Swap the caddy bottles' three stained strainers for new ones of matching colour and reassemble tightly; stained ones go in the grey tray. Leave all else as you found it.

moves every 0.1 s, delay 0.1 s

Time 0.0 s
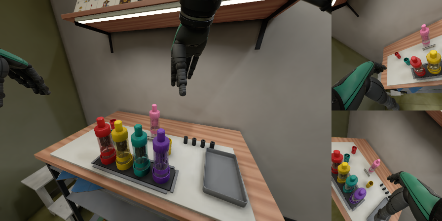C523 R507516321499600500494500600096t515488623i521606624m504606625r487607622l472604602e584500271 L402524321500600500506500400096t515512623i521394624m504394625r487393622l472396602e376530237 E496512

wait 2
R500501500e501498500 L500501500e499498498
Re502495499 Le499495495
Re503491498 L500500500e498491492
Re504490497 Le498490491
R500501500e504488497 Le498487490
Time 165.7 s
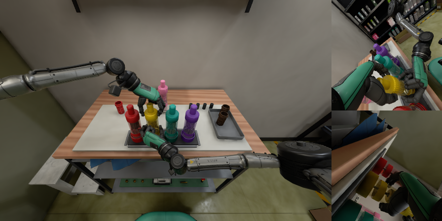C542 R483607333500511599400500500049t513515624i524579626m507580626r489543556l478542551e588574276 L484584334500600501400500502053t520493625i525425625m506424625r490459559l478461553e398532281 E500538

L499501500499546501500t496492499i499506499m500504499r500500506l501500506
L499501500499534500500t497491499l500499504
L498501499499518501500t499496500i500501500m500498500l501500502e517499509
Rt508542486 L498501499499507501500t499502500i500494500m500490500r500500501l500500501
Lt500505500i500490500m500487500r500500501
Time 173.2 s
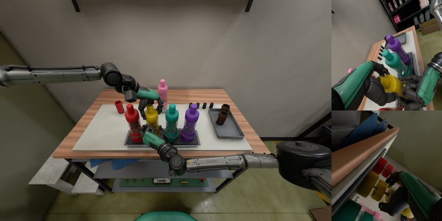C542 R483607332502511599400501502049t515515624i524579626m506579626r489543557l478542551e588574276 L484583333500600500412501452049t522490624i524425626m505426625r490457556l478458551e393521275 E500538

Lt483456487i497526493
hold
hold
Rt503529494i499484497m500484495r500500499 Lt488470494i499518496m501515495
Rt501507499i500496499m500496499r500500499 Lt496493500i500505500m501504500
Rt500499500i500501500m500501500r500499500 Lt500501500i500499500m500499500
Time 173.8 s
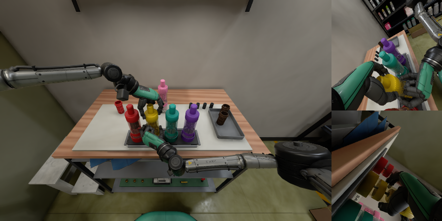C542 R483607332503511599400501503049t516515624i524579626m506579627r489544557l478542551e587574276 L484584333501600501407501464049t524489624i523424626m505425625r490457556l478458551e394523276 E500538

Rt500499500i500501500m500501500r500499500 L499500498500504501500t499502500i500499500
Rt500499500i500501500m500502500 Lt498503500i500500499m500499500
Rt501498500i500502500m500502500 Lt499503500i500500499m500499500
Rt500494500i500506500m500506499r500499502l500499501 Lt497504500i500496500m501494500r500501502l500501501
Rt500489500i500511500m500509499r500500503l500499504 Lt494506500i500490500m502487499r500502506l501502505
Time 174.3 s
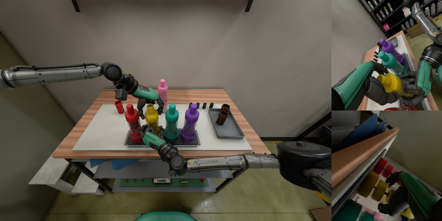C542 R484607332501512599400500500055t516512624i524582626m506582627r489544558l478542551e588574276 L484583333500600501406501467056t525492624i523419625m505422626r490457556l478458551e393524276 E500538

Rm500509499r501497505l500499503 Lt493504500i500489500m502486499r500501504l500501503
Rt499495500i499505500m500505499r501499505l501498503 L500500500t494502500i500493499r500501503l501502506
Ri499499500r501497505l501499504 Lt496500500i500499500m500499500r500501505
Rt500501500m500500499r500499504l501499504 Lt497499500i500502500
R500499497t500501500 L500497500m500503500r500500504
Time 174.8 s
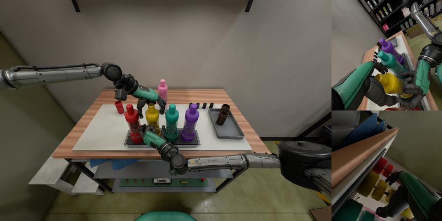C542 R484607332500512599400500500075t515502624i524592626m506591626r490541564l479539556e589573276 L484584333500600501405500468074t517497625i523408625m507407625r490460562l478461557e394524276 E500538

R500500488r500500502l500500502 L500488499i500502500l500500501
R500500478r500500501 L499477499m500501500
R500500468r500500499e502506494 L499467498r500500501e500486496
R500500463r500500499e502507493 L499461498
R500500464e501508492 L499461498
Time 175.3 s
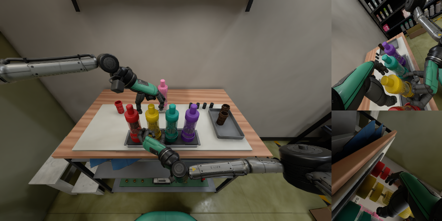C542 R484607324500512599400500500073t515502624i523591626m506591625r490540567l479539560e590575274 L483575333500600501405501468070t515496625i523411625m506411625r490460566l478461559e393521275 E500538

R500499470e501508493 L499466499
R500500478e500506495 L499474500
R500500486 L500483500
L500492500
R500500498
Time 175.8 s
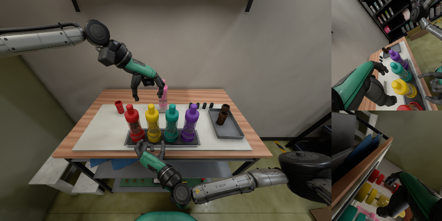C542 R484607310500512599400500500073t515502624i523591626m506591625r490540566l479539560e590579271 L483559332500600501405500468070t515496625i523411625m506411625r490460566l478461559e394515273 E500538

hold
hold
B500502500
B501509500
B503521500
B505535501
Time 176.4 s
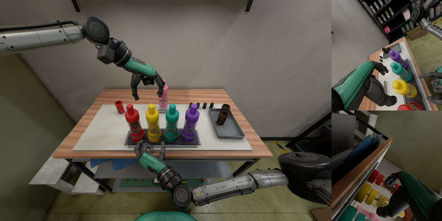C542 R483607310500512599400499500073t515502624i523591626m506591625r490540566l479539560e587579271 L483559332500600501405500468070t515496625i523411625m506411625r490460566l478461559e391515274 E500538

B507546501
B508553501
B508556501
B507556501
B507551501
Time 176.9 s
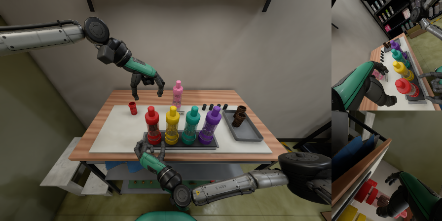C542 R484607309500512599400500500073t515502624i523591626m506591625r490540566l479539560e591579271 L483559332500600500405500468070t515496625i523411625m506411625r490460566l478461559e394515273 E500538

B506543501
B505532501
B503519500
hold
hold
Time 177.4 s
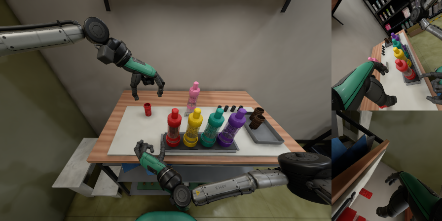C542 R484607309500512599400500500073t515502624i523591626m506591625r490540566l479539560e592579271 L483560332501600500405501468070t515496625i523411625m506411625r490460566l478461559e395515273 E500538

L505499498500500501500
L501499499
hold
hold
hold
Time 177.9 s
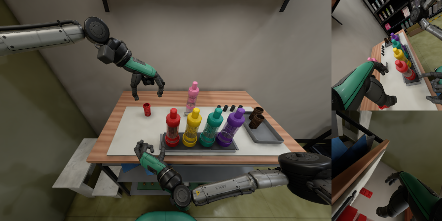C542 R484607310500512599400500500073t515502624i523591626m506591625r490540566l479539560e590579271 L483559332500600500405500468070t515496625i523411625m506411625r490460566l478461559e394515274 E500538

hold
hold
hold
R515500500 L499500500500512500500
R531500501 L499500500499525500500
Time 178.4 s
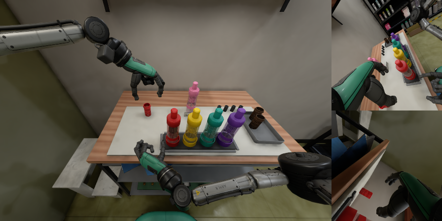C542 R484607310500512599400500500073t515502624i523591626m506591625r490540566l479539560e592578270 L483559332500600501405500469070t515496625i523411625m506411625r490460566l478461559e394516274 E500538

R543500501 L501500500499531500500
R546500503e537476480 L504499500500530500500
R540500507e531476483 L510500498500524500500
R529499512 L517501495500518500500e519500514
R516499514 L524501493500516500500e523498515
